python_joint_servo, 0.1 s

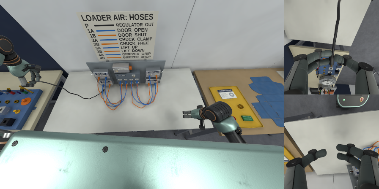R joints -25 39 139 30 -92 -63, 329 -300 184, 24 1 -97, -3 100 0, 22, tips 0 -20 129, 12 19 130, -12 19 130. L joints 15 72 88 57 -106 4, 421 639 351, -5 24 -97, -98 -18 0, 5, tips 0 13 130, 12 -7 131, -12 -12 131. Torso joints 865. Base. Camera 119 4 790, 50 3 -86, 6 -100 0
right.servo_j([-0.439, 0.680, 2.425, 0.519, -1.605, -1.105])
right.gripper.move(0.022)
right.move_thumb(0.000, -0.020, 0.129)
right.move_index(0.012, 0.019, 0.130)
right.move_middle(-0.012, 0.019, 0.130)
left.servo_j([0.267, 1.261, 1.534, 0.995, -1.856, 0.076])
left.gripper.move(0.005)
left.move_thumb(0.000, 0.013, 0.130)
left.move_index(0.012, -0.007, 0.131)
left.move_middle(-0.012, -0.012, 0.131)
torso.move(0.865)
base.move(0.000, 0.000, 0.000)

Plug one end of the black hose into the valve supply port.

right.servo_j([-0.433, 0.662, 2.426, 0.509, -1.618, -1.116])
right.move_thumb(0.000, -0.021, 0.129)
left.servo_j([0.274, 1.253, 1.524, 0.986, -1.858, 0.066])
left.gripper.move(0.000)
left.move_thumb(0.000, -0.001, 0.121)
left.move_index(0.012, 0.005, 0.124)
left.move_middle(-0.012, 0.001, 0.124)
base.move(-0.006, -0.054, 0.034)
